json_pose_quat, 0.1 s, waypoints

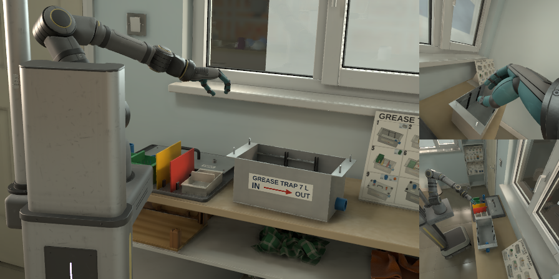R 410 -252 346, 52 -36 -78, -11 -93 35, 28, tips 12 19 105, 18 60 105, 3 59 105. Base. Camera -1311 -408 692, 96 10 -28, 11 -99 3
{"arm": {"position": [0.410, -0.252, 0.346], "rotation": [0.188, 0.943, -0.002, 0.274], "gripper": 0.028, "thumb": [0.012, 0.019, 0.105], "index": [0.018, 0.060, 0.105], "middle": [0.003, 0.059, 0.105]}, "base": [0.000, 0.000, 0.000]}

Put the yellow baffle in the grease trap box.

{"arm": {"position": [0.424, -0.197, 0.316], "rotation": [0.135, 0.942, -0.042, 0.303], "thumb": [0.012, 0.019, 0.104], "middle": [0.004, 0.059, 0.106]}}
